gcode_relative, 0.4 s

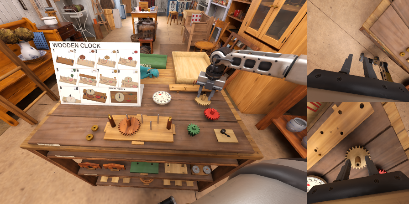R 426 -445 62, 0 0 -100, -77 -64 0, 42. L 414 391 188, 0 0 -100, 4 -100 0, 32. Base. Head -23 45. Camera 115 -31 466, 65 -27 -71, -39 -92 0

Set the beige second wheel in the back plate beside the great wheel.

T1 G91 G1 X-0.3 Y0.0 Z-0.1 A-0.2 B-0.4 C0.0 S0.0
